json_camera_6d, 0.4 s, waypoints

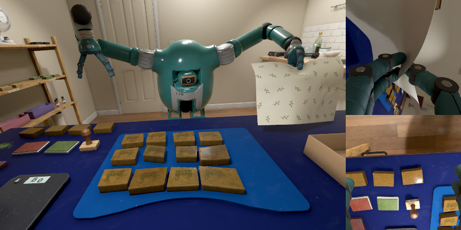R -352 -187 751, 6 92 39, 100 -5 -4, 126, tips 0 -75 146, 12 74 147, -12 74 147. L 499 -185 648, -36 67 -65, -20 -74 -65, 0, tips 0 5 147, 12 -4 147, -12 -6 148. Camera 1179, -6 -92 -39
{"right": {"position": [-0.352, -0.187, 0.751], "rotation": [0.011, -0.394, 0.919, 0.998, -0.055, -0.035], "gripper": 0.126, "thumb": [0.000, -0.075, 0.146], "index": [0.012, 0.074, 0.147], "middle": [-0.012, 0.074, 0.147]}, "left": {"position": [0.499, -0.185, 0.648], "rotation": [0.912, 0.103, -0.396, -0.197, -0.738, -0.645], "gripper": 0.000, "thumb": [0.000, 0.005, 0.147], "index": [0.012, -0.004, 0.147], "middle": [-0.012, -0.006, 0.148]}}

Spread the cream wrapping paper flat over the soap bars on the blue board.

{"right": {"position": [-0.351, -0.187, 0.751], "rotation": [0.011, -0.394, 0.919, 0.998, -0.055, -0.035], "gripper": 0.126, "thumb": [0.000, -0.075, 0.146], "index": [0.012, 0.074, 0.147], "middle": [-0.012, 0.074, 0.147]}, "left": {"position": [0.487, -0.217, 0.616], "rotation": [0.911, 0.087, -0.402, -0.195, -0.769, -0.609], "gripper": 0.000, "thumb": [0.000, -0.005, 0.142], "index": [0.012, 0.002, 0.145], "middle": [-0.012, 0.002, 0.144]}}
